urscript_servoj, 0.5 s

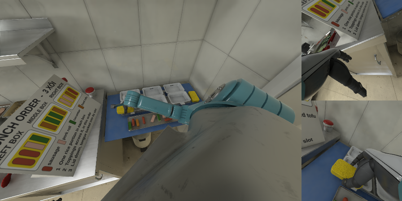R joints 16 28 -27 113 2 -84 74, 473 -235 95, 15 21 -97, 80 -60 -1, 32, tips 15 13 124, 15 75 125, 6 44 64. L joints -29 21 -8 135 -1 -65 23, 281 237 41, 0 0 -100, -100 0 0, 96, tips 15 12 123, 21 -106 124, 4 -106 125. Torso joints 424. Base. Head -48 49. Camera 86 -57 627, 44 -48 -76, -74 -67 0
servoj([0.2715, 0.4928, -0.4729, 1.9711, 0.0340, -1.4644, 1.2940]) # right
rq_move(171) # right
set_thumb([0.015, 0.013, 0.124]) # right
set_index([0.015, 0.075, 0.125]) # right
set_middle([0.006, 0.044, 0.064]) # right
servoj([-0.5070, 0.3680, -0.1465, 2.3590, -0.0094, -1.1285, 0.3992]) # left
rq_move(0) # left
set_thumb([0.015, 0.012, 0.123]) # left
set_index([0.021, -0.106, 0.124]) # left
set_middle([0.004, -0.106, 0.125]) # left
set_torso([0.424])
set_base([0.000, 0.000, 0.0000])
set_head([-0.8330, 0.8621])

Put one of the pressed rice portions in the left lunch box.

servoj([0.2463, 0.5931, -0.3919, 1.7903, 0.1568, -1.2072, 1.2046]) # right
rq_move(212) # right
set_thumb([0.015, 0.022, 0.124]) # right
set_index([0.016, 0.066, 0.124]) # right
set_middle([0.006, 0.045, 0.063]) # right
servoj([-0.5071, 0.3679, -0.1467, 2.3575, -0.0102, -1.1271, 0.3992]) # left
set_base([0.000, 0.000, -0.0002])
